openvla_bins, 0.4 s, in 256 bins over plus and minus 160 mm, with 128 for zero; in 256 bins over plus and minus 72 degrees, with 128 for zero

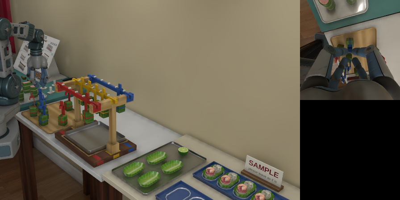R -594 -89 1972, -3 92 39, 97 13 -22, 23, tips 0 -21 158, 21 0 157, 0 21 158, -21 0 157. Base. Camera 879, 3 -92 -39

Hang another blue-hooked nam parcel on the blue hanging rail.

128 143 134 128 126 127 37 128 128 128 128 128 128 128 128 128 128 128 128 128 128 128
